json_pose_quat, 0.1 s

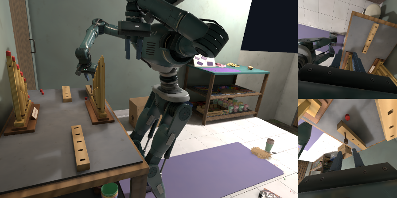R 399 -236 138, -28 -47 -84, 87 -49 -2, 31. L 316 315 364, -1 0 -100, 100 2 -1, 31. Base. Camera 563 1011 456, -40 -85 -33, -91 40 8
{"right": {"position": [0.399, -0.236, 0.138], "rotation": [0.137, 0.825, 0.488, -0.250], "gripper": 0.031}, "left": {"position": [0.316, 0.315, 0.364], "rotation": [0.001, -0.699, -0.715, 0.003], "gripper": 0.031}, "base": [0.000, 0.000, 0.000]}

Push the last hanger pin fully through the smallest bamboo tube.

{"right": {"position": [0.398, -0.238, 0.127], "rotation": [0.149, 0.823, 0.481, -0.263]}, "left": {"position": [0.316, 0.315, 0.365]}}
